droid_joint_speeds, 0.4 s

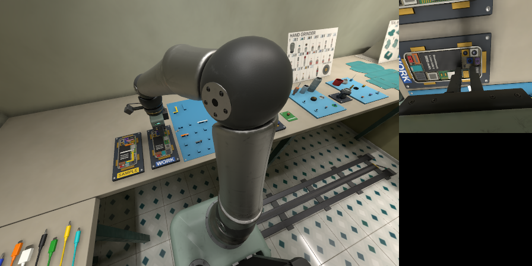R joints -15 8 7 111 -1 61 -67, 432 154 32, 0 0 -100, 100 -1 0, 16. Torso joints 330. Camera 5 124 485, 61 -22 -76, -33 -94 0

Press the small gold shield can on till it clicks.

[0.03, -0.02, -0.02, 0.02, 0.00, 0.00, -0.05, 0.86, 0.000]
